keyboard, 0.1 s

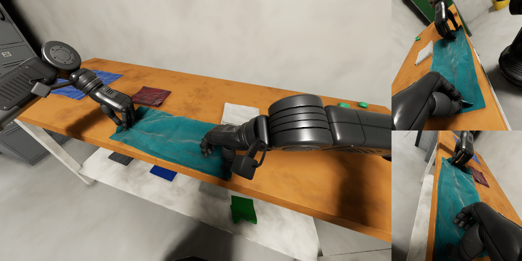R 66 316 219, -2 100 3, -70 -4 72, 43, tips 16 15 123, 21 74 125, 4 72 126, -12 73 122, -27 75 109. L -231 316 344, 0 100 0, -100 0 8, 0, tips 15 -41 125, 21 -51 126, 3 -46 125, -12 -47 121, -27 -49 110. Head -10 30. Camera 1212, 3 69 73, 100 -4 0

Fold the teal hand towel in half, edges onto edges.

R> s1 x9 thumb 0 12 -1 index 0 -4 -1 middle 0 -2 -1 ring 0 -3 1 little 0 -3 0
